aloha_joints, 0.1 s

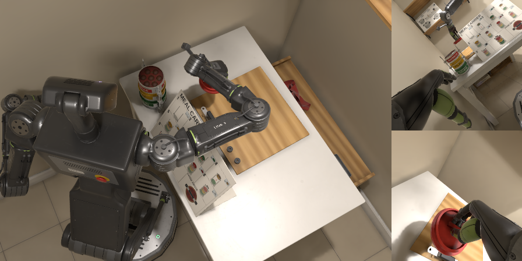R joints 90 54 -102 113 50 -90 109, 490 -291 220, 0 0 -100, 70 -72 0, 7, tips 15 34 125, 21 56 126, 4 57 126, -13 50 121, -28 52 109. L joints -34 12 38 133 86 -85 -65, 233 251 144, 21 -31 -93, -55 75 -37, 96, tips 15 12 123, 21 -106 124, 4 -106 125, -13 -107 122, -28 -104 102. Torso joints 467. Base. Camera -356 -372 1650, 39 6 -92, 24 -97 4
[-0.600, 0.218, 0.670, 2.319, 1.503, -1.484, -1.141, 1.00, 0.015, 0.012, 0.123, 0.021, -0.106, 0.124, 0.004, -0.106, 0.125, -0.013, -0.107, 0.122, -0.028, -0.104, 0.102, 1.575, 0.943, -1.777, 1.974, 0.873, -1.576, 1.896, 0.08, 0.015, 0.034, 0.125, 0.021, 0.056, 0.126, 0.004, 0.057, 0.126, -0.013, 0.050, 0.121, -0.028, 0.052, 0.109, 0.467, 0.000, 0.000, 0.000]

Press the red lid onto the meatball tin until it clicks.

[-0.600, 0.217, 0.670, 2.317, 1.504, -1.484, -1.142, 1.00, 0.015, 0.012, 0.123, 0.021, -0.106, 0.124, 0.004, -0.106, 0.125, -0.013, -0.107, 0.122, -0.028, -0.104, 0.102, 1.589, 0.774, -1.722, 1.856, 0.931, -1.641, 1.902, 0.00, 0.016, 0.049, 0.120, 0.021, 0.048, 0.122, 0.005, 0.052, 0.124, -0.012, 0.050, 0.122, -0.028, 0.052, 0.109, 0.468, 0.000, 0.000, 0.000]
